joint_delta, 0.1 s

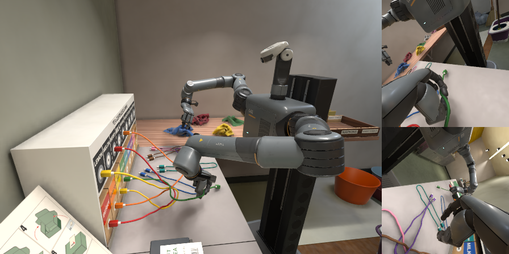R joints 95 133 -98 126 152 -66 -108, 382 -341 179, 40 16 -90, -13 98 12, 12, tips 17 26 124, 25 67 125, 6 43 74, -13 40 67. L joints 83 73 -86 115 132 -69 -84, 433 158 64, -1 1 -100, 65 76 0, 0, tips 17 -39 107, 24 -53 107, 6 -45 65, -13 -42 58. Torso joints 554. Base. Camera 654 765 567, -26 -91 -33, -96 27 1

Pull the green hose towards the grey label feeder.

R500499500500500500500501t500500500i500500500m500500500r500500500 L471493489487475527494500t500498500i500502500m500500500r500500500 B500500500
